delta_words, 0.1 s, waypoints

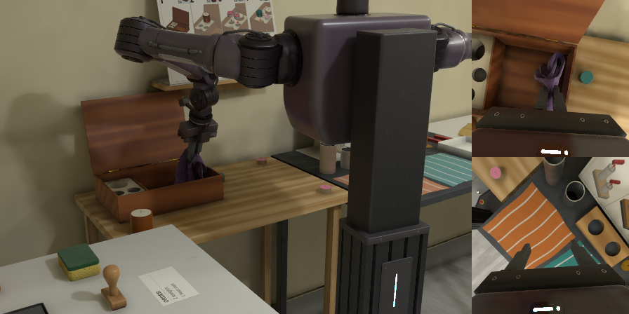R 518 464 1739, -21 98 1, 7 0 100, 81. L -137 503 1592, -20 94 27, 81 1 59, 9. Camera 1426, 0 30 95, 100 1 0

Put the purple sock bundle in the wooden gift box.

R right 0 ccw 1 L left 30 down 40 near 20 tipnear 6 tipright 12 close 3
